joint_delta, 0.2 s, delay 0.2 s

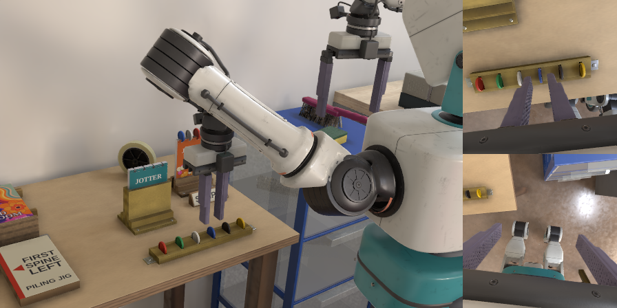R joints 133 9 -96 82 -48 97 -106, 372 14 295, 0 0 -100, 0 -100 0, 128. L joints -29 130 19 120 -65 61 -126, 380 316 66, 0 -1 -100, 24 -97 0, 26. Torso joints 270. Base. Camera -583 712 671, 84 -37 -40, -38 -92 8

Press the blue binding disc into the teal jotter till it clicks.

L456506492505466455521500 B500500500
